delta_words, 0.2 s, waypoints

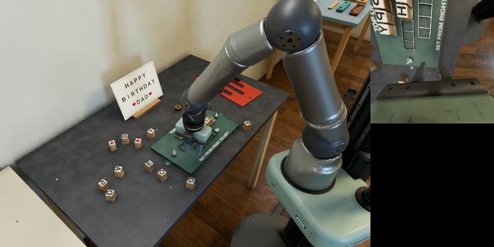R 26 721 644, 0 100 0, 88 0 -48, 34. Base. Camera 786, 0 68 74, 100 0 0

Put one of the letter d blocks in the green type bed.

R left 5 down 8 near 59 ccw 5 B500500500
